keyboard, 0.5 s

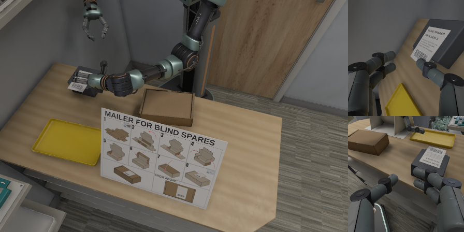R -350 734 906, 23 47 -85, -97 0 -26, 26, tips 0 -22 146, 12 20 146, -12 21 147. L -365 743 643, -80 41 43, 56 76 33, 35, tips 0 27 146, 12 -25 146, -12 -25 147. Base. Camera 905, 1 84 53, 100 -1 0

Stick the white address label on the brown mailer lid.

L> a3 f27 s1 k8 e4 j7 x6 thumb 0 -2 -1 index 0 3 0 middle 0 3 0
